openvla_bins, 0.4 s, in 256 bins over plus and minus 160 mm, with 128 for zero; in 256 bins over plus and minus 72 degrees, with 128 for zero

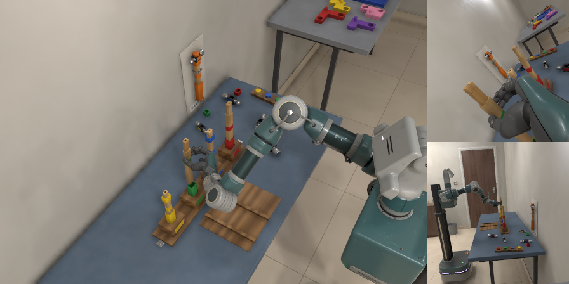R -83 49 1344, -81 -20 55, 53 -66 53, 19, tips 15 32 123, 23 65 125, 6 65 125, -10 42 56, -22 41 51. Base. Camera 1304, -4 -67 -74

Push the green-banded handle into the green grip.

128 129 130 128 127 128 10 128 128 128 128 128 128 128 128 128 128 128 128 128 128 128 128 128 128
